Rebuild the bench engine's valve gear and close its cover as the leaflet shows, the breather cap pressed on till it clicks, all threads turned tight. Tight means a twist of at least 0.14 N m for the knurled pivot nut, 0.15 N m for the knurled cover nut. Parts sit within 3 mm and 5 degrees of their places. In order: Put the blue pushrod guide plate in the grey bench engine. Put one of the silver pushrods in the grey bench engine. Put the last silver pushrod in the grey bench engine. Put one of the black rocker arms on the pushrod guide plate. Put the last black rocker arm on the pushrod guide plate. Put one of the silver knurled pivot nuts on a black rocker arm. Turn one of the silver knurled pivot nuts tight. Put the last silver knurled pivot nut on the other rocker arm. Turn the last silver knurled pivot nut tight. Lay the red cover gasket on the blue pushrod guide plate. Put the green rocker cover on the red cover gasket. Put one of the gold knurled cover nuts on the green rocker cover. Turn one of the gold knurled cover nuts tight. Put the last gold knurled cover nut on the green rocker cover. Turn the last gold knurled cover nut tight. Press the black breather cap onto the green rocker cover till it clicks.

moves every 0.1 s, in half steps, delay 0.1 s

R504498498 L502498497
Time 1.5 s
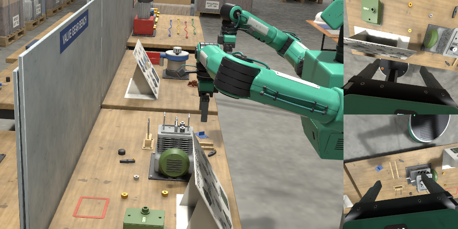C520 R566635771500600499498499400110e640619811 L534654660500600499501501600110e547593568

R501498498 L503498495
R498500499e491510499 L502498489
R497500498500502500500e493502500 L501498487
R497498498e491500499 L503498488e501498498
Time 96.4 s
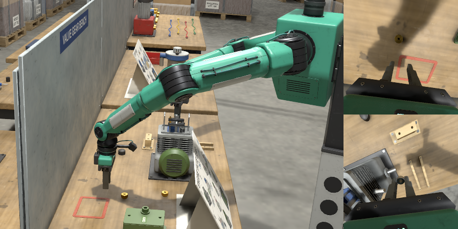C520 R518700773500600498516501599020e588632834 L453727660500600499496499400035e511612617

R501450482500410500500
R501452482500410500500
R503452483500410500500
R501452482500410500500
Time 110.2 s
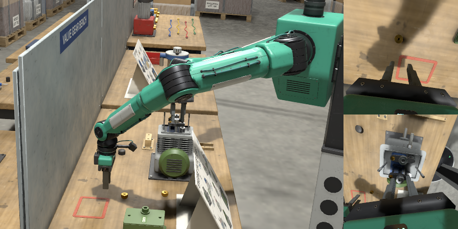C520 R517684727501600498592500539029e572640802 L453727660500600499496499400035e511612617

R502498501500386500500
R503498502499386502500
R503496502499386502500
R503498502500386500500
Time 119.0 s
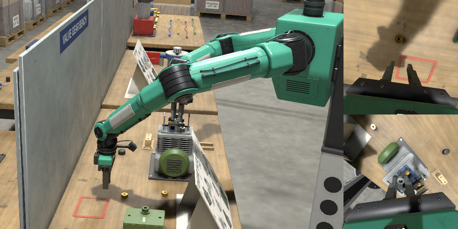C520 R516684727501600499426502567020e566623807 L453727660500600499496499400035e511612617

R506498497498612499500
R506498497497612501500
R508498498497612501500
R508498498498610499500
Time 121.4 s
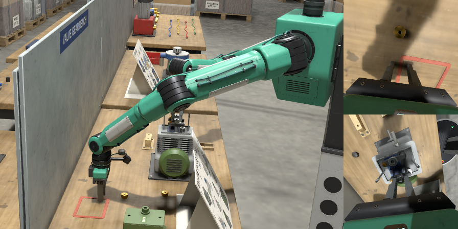C520 R516684727500600498598499478020e573644800 L449741660501600499496500400035e511624627

hold
hold
R511500502501500498512 L504500500500500500465
hold
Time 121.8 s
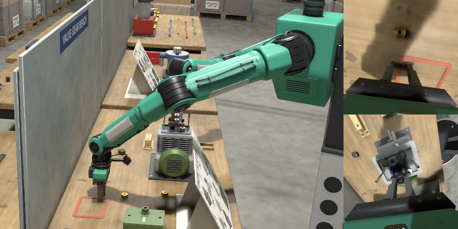C520 R516684727500600498598499478022e573644800 L449741660501600499497499400035e511624627

R505498503
hold
R500498500
hold
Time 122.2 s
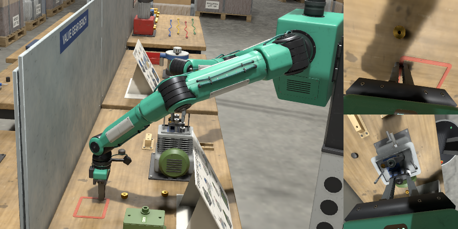C520 R517684727501600498598499478032e573644800 L449741660501600499497499400010e511624627

R502488501 L503488502
R502468501 L507468504500502500500
R507450509 L520444517500512500500
R515436518 L547424534500526500500
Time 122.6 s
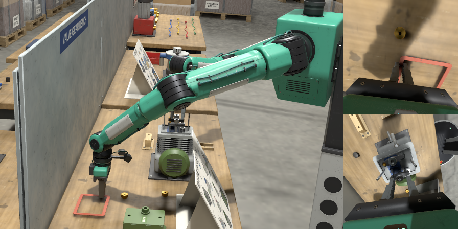C520 R517680727501600498598499478032e573643800 L450737661501600499495499400010e511622626

R529444545 L568412549498538499500
R549466579e530484583 L575408558499542497500
R561484603e549484603 L576408561499542497500e497442482
R564488609e557476608 L578408562499544497500e500444488
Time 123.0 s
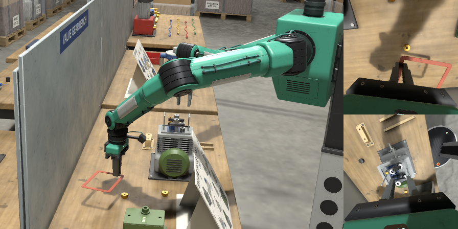C520 R524670740500600498598499478032e575639811 L463718672501600499467500406010e511608617

R565490607e564466609 L579408560499544497500e501452491
R565490607e573472601 L578410557500544496500e499456497
R565488607e584484591 L578410557500544496500
R565488607498502499500e591486581 L578408557499544497500
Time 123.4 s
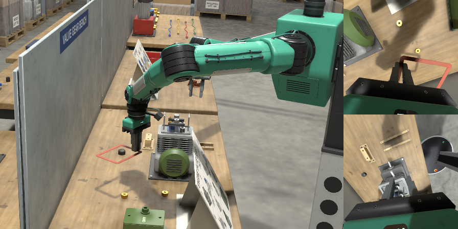C520 R538668764500600499598500478032e590633835 L480698685502600499438501422010e511596614

R566490608 L577408559499544497500
R565490610 L578408562499544497500
R564490609 L581416564501546498500
R563488606 L584430566501546498500
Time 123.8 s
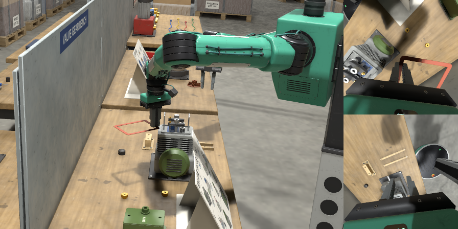C520 R551666788500600498597500477032e612630852 L496679699503600498415501447010e511587615

R566488606501500498500 L591456570500544496500e481474561
R565488607 L599488576500544496500e475488583
R562490604 L598510578501542498500e474504592
R559490597 L594518573501540498500e478512601
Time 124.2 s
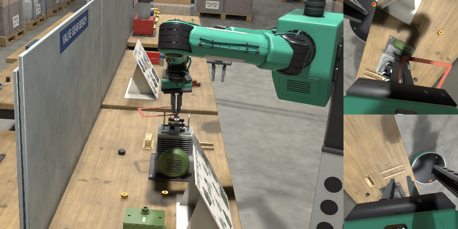C520 R565663811500600498597500477032e638622864 L516672715504600497402503479010e507581628

R547490578 L580518558502534497500e486514584
R533492554 L556512540504524498500
R519494527 L532508521503512499500
R507496509
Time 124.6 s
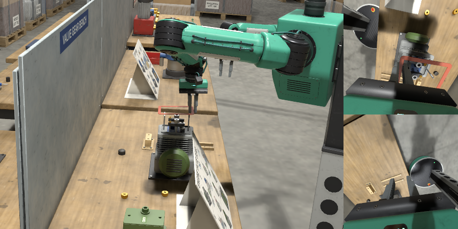C520 R574662827500600498597499478032e657615867 L531675727505600497400505501010e504584646

R501498498
L499498497500500500500
hold
hold
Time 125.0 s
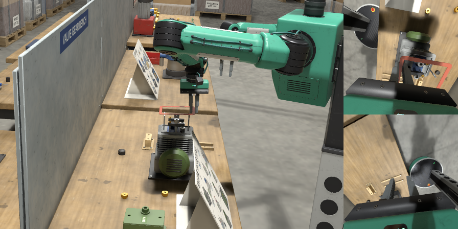C520 R574662828500600498597499477032e659614867 L531676728505600497400505502010e503584648

hold
R500498496 L501500494
hold
R500498496
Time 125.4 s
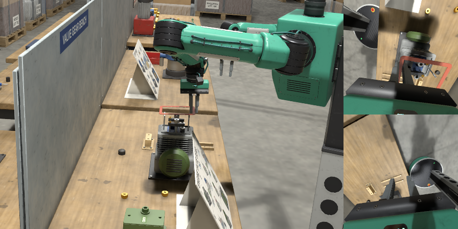C520 R574662828500600498597499477032e659614867 L532676727505600497400505502010e503584648

hold
hold
L501514498
L500532500503502499500
L500544500
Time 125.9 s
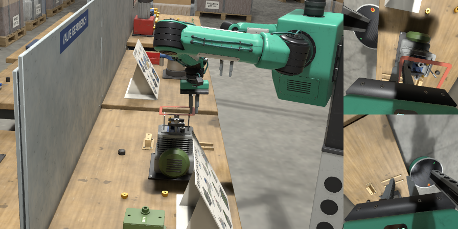C520 R574662827500600498597499477032e658614867 L532677727505600497400505502010e503585648

L499550497
L502554497
L502550497e497530512
L501538498e498520511
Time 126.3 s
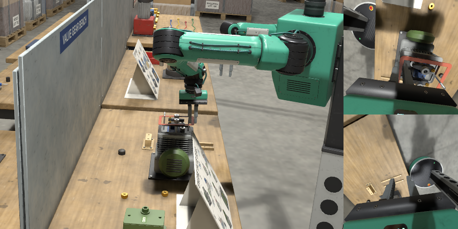C520 R574662827500600498597499477032e658614867 L531688728505600498400505503010e503592649

L502526497e499512509
L502518497e500510504
L501510498e500508504
Re496498500 L501506498e499508502
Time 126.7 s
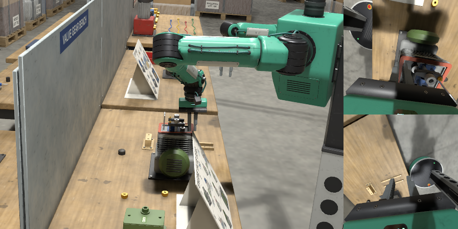C520 R574662827500600498597499477032e658614867 L532695727505600498400505503010e503596651

hold
hold
L502500497
L501500498500500500510
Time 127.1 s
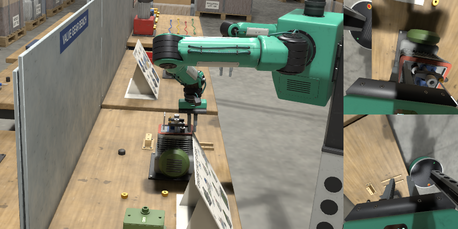C520 R574662827500600498597499477032e658614867 L531696727505600498400505503010e503596651

L501500498500498500509
L502498497
hold
hold
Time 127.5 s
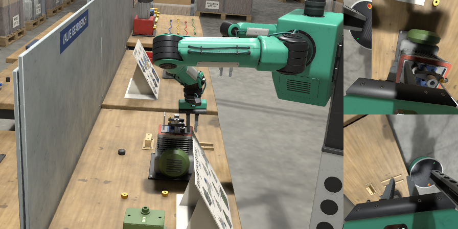C520 R574662828500600498597499477032e658614867 L531696727505600498400505502019e503597651

hold
L501480498
L501458498
L499438497
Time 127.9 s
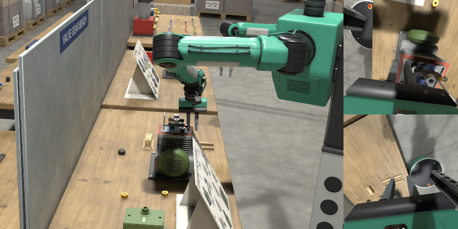C520 R574662827500600498597499477032e658614867 L531693728505600498400505502019e503596651

L500426496501502503500
L499422490e504450481
L493426480e507452469
L477446447e512466433
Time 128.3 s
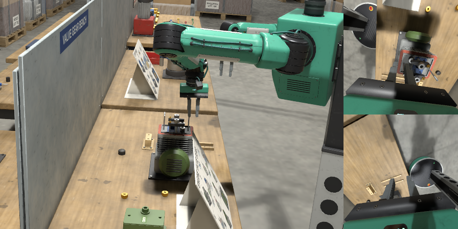C520 R574662828500600498597499477032e658614867 L531677726504600499400504503019e503586647

L463466413499500502500e519480400
L454474397501500503500e528488380
L451478390e538494379
L451478390e547496379
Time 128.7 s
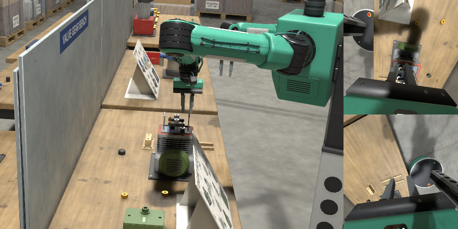C520 R574662827500600498597499477032e658614867 L522670708503600499400503503019e508581626

L453478394499500502500e553502385
L454480401500500504500e557506394
L457482410e554508416
L469486431
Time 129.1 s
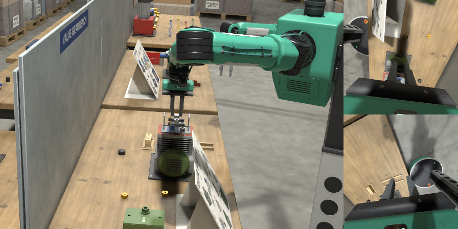C520 R574662827500600498597499477032e658614867 L512665685501600500400501503019e520581600

L481490457
L491496481
hold
hold
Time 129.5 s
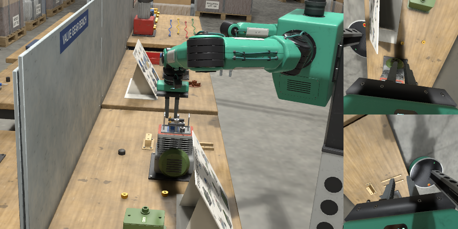C520 R574662827500600498597499477032e658614867 L508664677501600500400501503019e527583590

L503498499
hold
hold
B500501503
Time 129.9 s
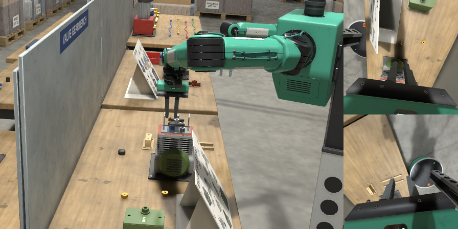C520 R574662827500600498597499477032e658614867 L508664677501600499400501503019e527583590

B500506512
B499514524
B498521536
B497527547
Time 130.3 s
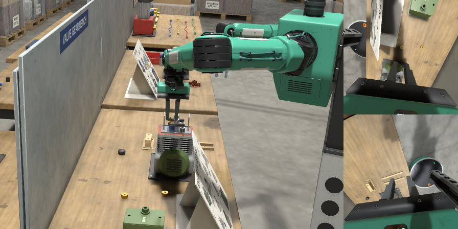C520 R567662821500600498598499483032e651614865 L509664667501600499400501498019e531583583

B497533557
B496537565
B495539570
B495541573
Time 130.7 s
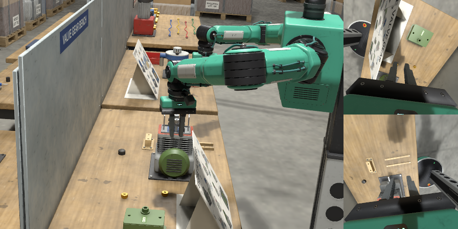C520 R542662789501600498600499501032e620614850 L513664627501600499402501479019e549583552

B495542574
B495541573
B495538569
B495535564
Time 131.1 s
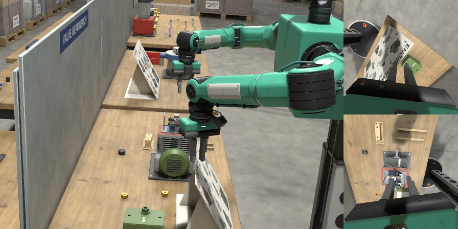C520 R521662746501600499597499523032e583614823 L529664582501600500409501458019e581583517

B496531555
B498525545
R501500505 B499519534
B499512521
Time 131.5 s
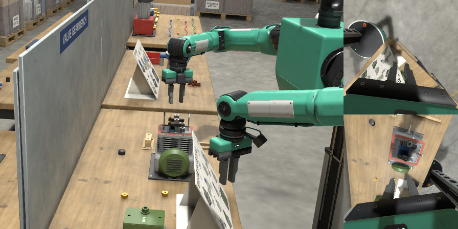C520 R513661713501600499592499538032e560614798 L547664553501600500417501444019e610583495

B499505509
hold
hold
hold
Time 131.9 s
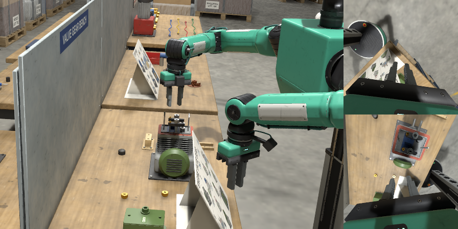C520 R512662709501600499591499541032e555614791 L550664549501600500418501442019e617583491

hold
hold
hold
hold
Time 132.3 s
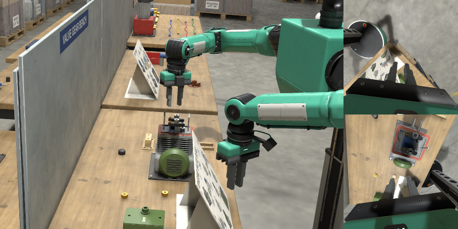C520 R512662709501600499591499541032e555614791 L550664549501600500418501442019e617583491

hold
R498508483500494500503
R495518460500488500512
R493532433500480500500
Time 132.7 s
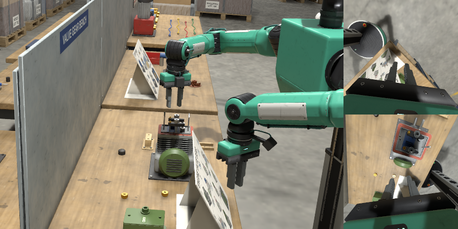C520 R512663706501600499590499543043e554615790 L550664549501600500418501442019e617583491

R489544412502472501509
R485550399501468503500
R486552392499468502509
R487552391499466502500
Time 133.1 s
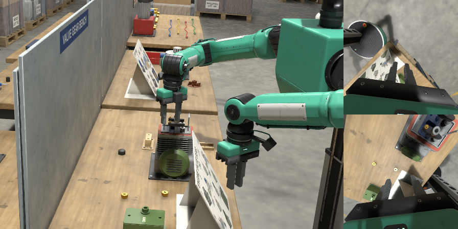C520 R509673686501600499579499562062e542624776 L550664549501600500418501442019e617583491

R486552392499466502509e446536401
R485552391499466502500
R485552391501466503509
R485554391501466503500
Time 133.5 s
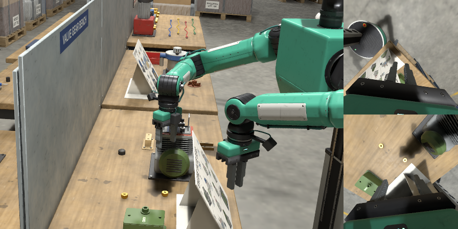C520 R505686662501600500560500580080e530633755 L550664549501600500418501442019e617583491

R484552393499466502509
R484552393499466502500
R484552393499466502510
R484552393499466502500
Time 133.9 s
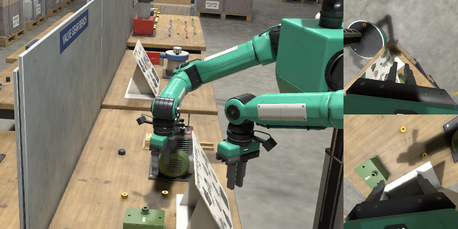C520 R502698637501600500537499593098e524639731 L550664549501600500418501442019e617583491

R483552395499466502508
R484548400499468502500
R485542410499470502503
R487532435498478503500
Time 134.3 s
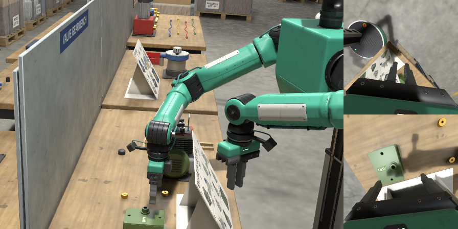C520 R498710614501600501513499599110e523642706 L550664549501600500418501442019e617583491

R494520459498486503500
R496508484
hold
hold
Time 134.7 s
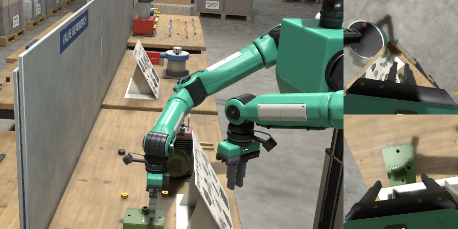C520 R497714606500600500504500600110e525642693 L550664549501600500418501442019e617583491

R501498503500500500500
hold
R499500502
R485506505500502500500
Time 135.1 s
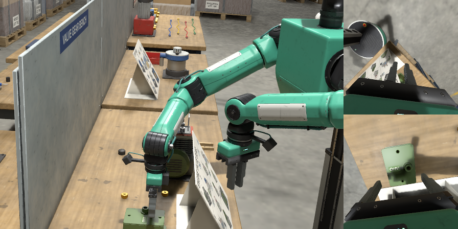C520 R497714606500600500504500600110e525642693 L550664549501600500418501442019e617583491

R470516508
R474526508500502500500
R488536505
R496540502
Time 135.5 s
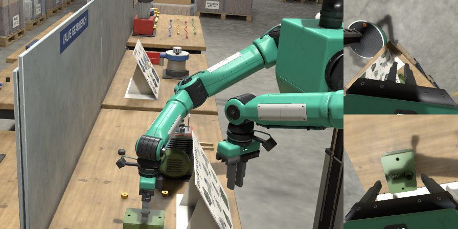C520 R492719607500600500505500600110e526643691 L550664549501600500418501442019e617583491

R499540502
R501538503
R502534504
R501518503
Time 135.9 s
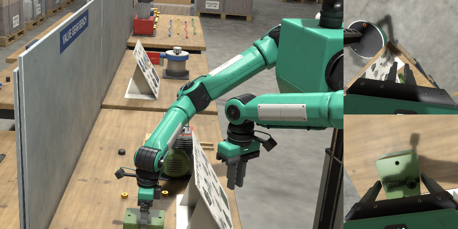C520 R491728607500600500505500600110e529646688 L550664549501600500418501442019e617583491

hold
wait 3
R502498504
hold
hold
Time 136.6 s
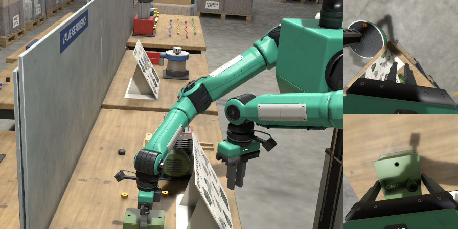C520 R491730607500600500505500600110e529647687 L550664549501600500418501442019e617583491

R501496503
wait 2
R503498502500500500460
R503498502500500500460
R502498501499500502460
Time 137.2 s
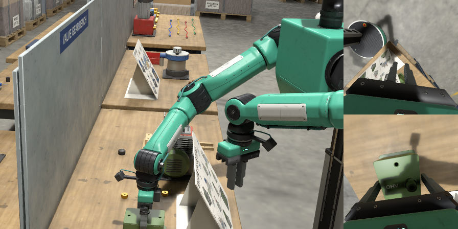C520 R491730607500600500505500600108e529647687 L550664549501600500418501442019e617583491

R501498503499500502490
R501486503498500499490
R501466505498500499490
R505438519499500502500
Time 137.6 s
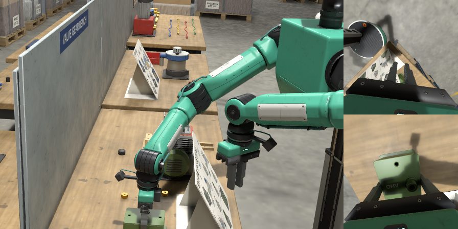C520 R491729607500600500505500600094e529647688 L550664549501600500418501442019e617583491

R512410542
R516394560
R516390567
R518388568
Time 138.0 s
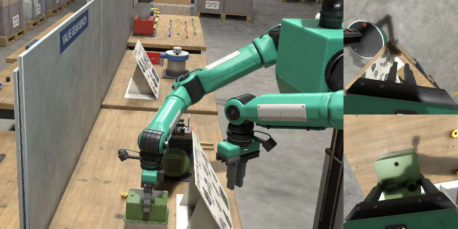C520 R493712615499600500505500600094e523641702 L550664549501600500418501442019e617583491

R519386567
R519386567
R518386568
R517384570502500501500
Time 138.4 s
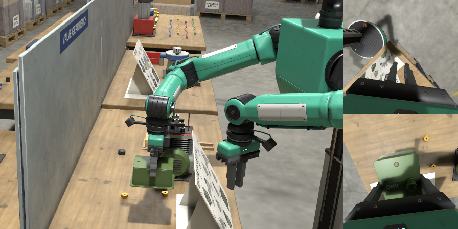C520 R497688629499600500505500600094e519632720 L550664549501600500418501442019e617583491

R520386569
R520386569
R519386571e499434562
R521408584e507426576
